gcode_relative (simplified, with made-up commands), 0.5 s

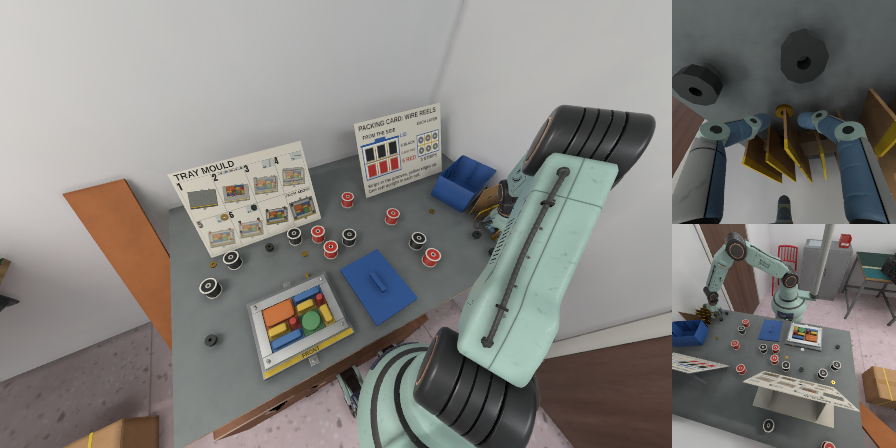R 221 -571 850, -9 -38 -92, 69 -69 22, 94, tips 0 -26 146, 23 13 147, -97 56 127. Base. Head -25 52. Camera 41 178 1521, 56 -26 -79, -42 -91 0

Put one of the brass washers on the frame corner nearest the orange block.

G91 G1 X0.3 Y-2.1 Z-7.4 A0.0 B0.0 C0.0 S94.2
